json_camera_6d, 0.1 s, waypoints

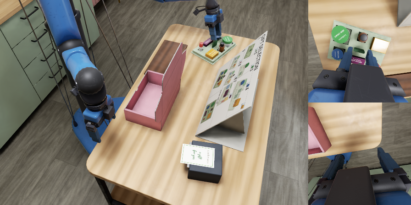R -171 82 862, 2 64 77, -37 72 -58, 94. L 320 -347 1306, 27 75 60, -63 61 -48, 39. Base. Camera 880, -2 -63 -77
{"right": {"position": [-0.171, 0.082, 0.862], "rotation": [0.929, 0.272, -0.252, -0.370, 0.722, -0.584], "gripper": 0.094}, "left": {"position": [0.320, -0.347, 1.306], "rotation": [0.731, 0.247, -0.636, -0.627, 0.610, -0.484], "gripper": 0.039}, "base": [0.000, 0.000, 0.000]}

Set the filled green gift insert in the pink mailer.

{"right": {"position": [-0.171, 0.082, 0.861], "rotation": [0.929, 0.272, -0.252, -0.370, 0.722, -0.584], "gripper": 0.094}, "left": {"position": [0.322, -0.342, 1.308], "rotation": [0.661, 0.284, -0.695, -0.703, 0.558, -0.440], "gripper": 0.039}, "base": [0.000, 0.000, 0.000]}
